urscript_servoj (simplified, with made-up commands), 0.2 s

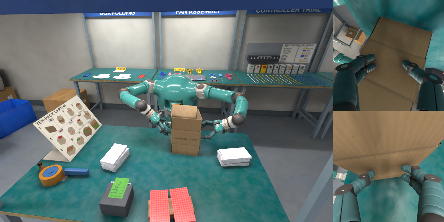R joints 123 49 -75 73 130 -64 37, 592 59 133, -11 70 -71, 99 15 0, 60, tips 0 -40 145, 12 36 146, -12 37 147. L joints 102 88 -68 75 -24 81 25, 567 271 131, -4 -86 -51, 93 15 -34, 60, tips 0 40 145, 12 -37 147, -12 -36 146. Torso joints 292. Base. Camera 1513 285 765, -86 -22 -46, -24 97 -1
right: servoj([2.1519, 0.8504, -1.3003, 1.2813, 2.2732, -1.1234, 0.6435])
right: rq_move(134)
right: set_thumb([0.000, -0.040, 0.145])
right: set_index([0.012, 0.036, 0.146])
right: set_middle([-0.012, 0.037, 0.147])
left: servoj([1.7744, 1.5278, -1.1920, 1.3035, -0.4107, 1.4073, 0.4445])
left: rq_move(134)
left: set_thumb([0.000, 0.040, 0.145])
left: set_index([0.012, -0.037, 0.147])
left: set_middle([-0.012, -0.036, 0.146])
set_torso([0.292])
set_base([0.000, 0.000, 0.0000])

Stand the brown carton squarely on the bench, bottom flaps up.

right: servoj([2.1487, 0.8485, -1.2971, 1.2862, 2.2736, -1.1181, 0.6412])
right: set_thumb([0.000, -0.038, 0.145])
right: set_index([0.012, 0.038, 0.146])
right: set_middle([-0.012, 0.038, 0.147])
left: servoj([1.7738, 1.5235, -1.1904, 1.3072, -0.4088, 1.4063, 0.4429])
left: rq_move(135)
left: set_thumb([0.000, 0.038, 0.146])
left: set_index([0.012, -0.037, 0.146])
left: set_middle([-0.012, -0.038, 0.148])
set_base([0.000, 0.000, 0.0001])
